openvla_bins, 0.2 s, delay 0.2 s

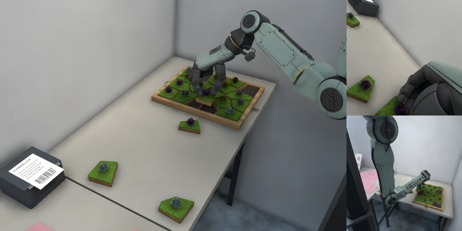R 112 -85 1081, -3 80 59, -99 -11 9, 25, tips 20 32 149, 31 77 150, 8 76 150, -14 50 69. Base. Camera 671, 2 -80 -59

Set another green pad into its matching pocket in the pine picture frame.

129 136 136 128 128 128 22 128 128 128 128 128 128 128 128 128 128 128 128 128 128 128
